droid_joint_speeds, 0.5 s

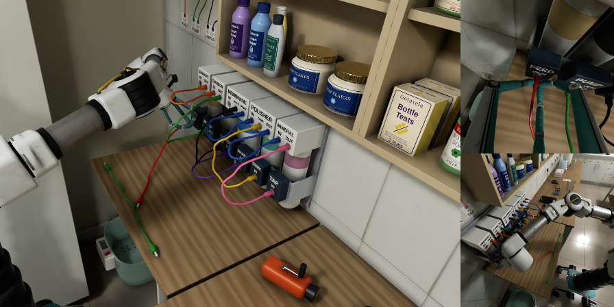R joints 111 -7 -107 60 -105 70 -2, 737 174 111, 63 -6 -78, -23 -97 -11, 7, tips 0 -14 197, 5 6 196, -1 8 195. Torso joints 293. Base. Camera 126 -899 780, 51 67 -54, 82 -57 8

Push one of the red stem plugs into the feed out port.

[0.01, 0.00, 0.00, 0.02, 0.00, 0.01, 0.02, 1.00, 0.000, -0.063, 0.027, 0.065, 0.042, 0.041, -0.057, 0.047, 0.040, 0.000, 0.000, 0.000, 0.000]
